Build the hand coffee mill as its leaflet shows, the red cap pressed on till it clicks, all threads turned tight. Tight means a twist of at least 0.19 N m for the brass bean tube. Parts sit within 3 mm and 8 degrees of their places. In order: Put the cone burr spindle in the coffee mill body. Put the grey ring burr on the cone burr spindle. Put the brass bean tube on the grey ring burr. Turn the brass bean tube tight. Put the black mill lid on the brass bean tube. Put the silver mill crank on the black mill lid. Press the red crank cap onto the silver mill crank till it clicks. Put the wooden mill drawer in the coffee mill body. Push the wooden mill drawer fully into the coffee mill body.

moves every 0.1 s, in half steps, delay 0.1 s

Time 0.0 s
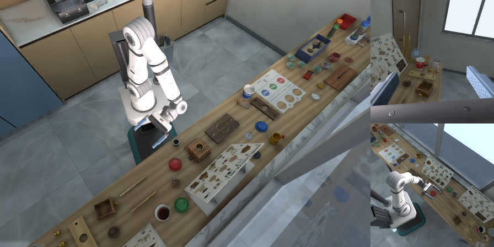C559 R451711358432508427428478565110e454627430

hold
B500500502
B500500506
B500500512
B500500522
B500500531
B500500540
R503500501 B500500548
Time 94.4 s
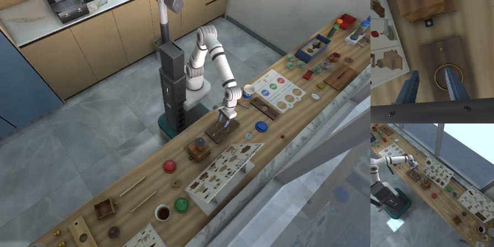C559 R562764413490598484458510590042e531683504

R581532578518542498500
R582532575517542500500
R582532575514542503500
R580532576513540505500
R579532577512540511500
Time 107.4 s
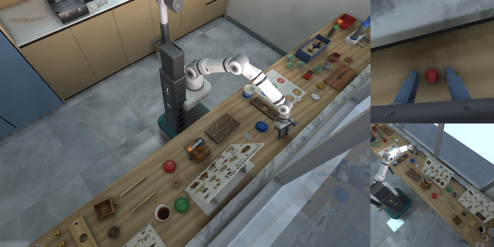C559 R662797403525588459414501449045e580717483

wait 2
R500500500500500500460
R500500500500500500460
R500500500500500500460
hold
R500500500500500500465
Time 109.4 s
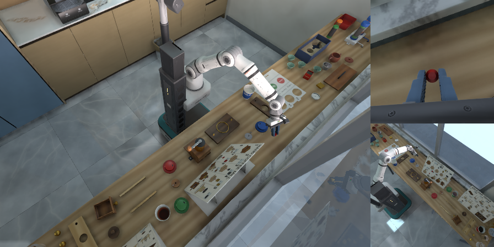C559 R637783399520588457408501460020e564702487

R390468483500518500500
R391468482498518501500
R391468482498518501500
R392470483501518502500
R391470484501520502500
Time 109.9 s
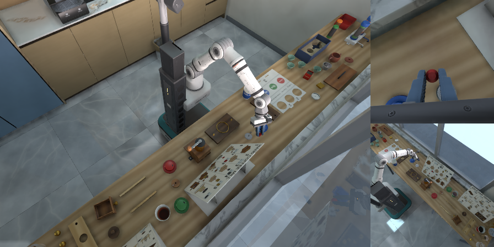C559 R609775395513588454403501475020e550692491

R390468483500520500500
R391468482500522500500
R391470482501522502500
R392470483501522502500
R390468483498520501500
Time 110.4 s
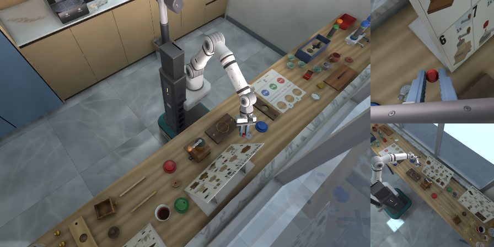C559 R579766390503588453400501495020e538687496

R390468483498522501500
R391470484501522502500
R391470484501522502500
R390468483500522500500
R390468483500524500500
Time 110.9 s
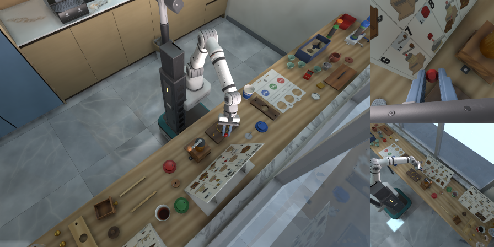C559 R553759387495588453401501512020e529684499

R391470484500524500500
R393472485499522503500
R398470484499522503500
R417476488500518500500
R441484491500512500500
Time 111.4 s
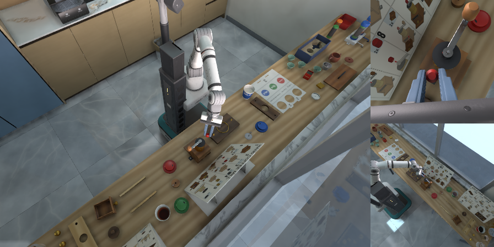C559 R528752383486588455405501531020e523684499

R469492497
hold
R500498500500502500500
hold
hold
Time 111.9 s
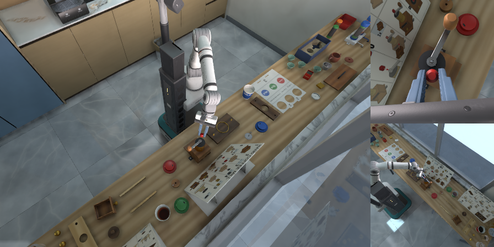C559 R524751383484588455406500534020e522684499

R496502483
R492504470
R489512466
R490516475498500501500
R494522487
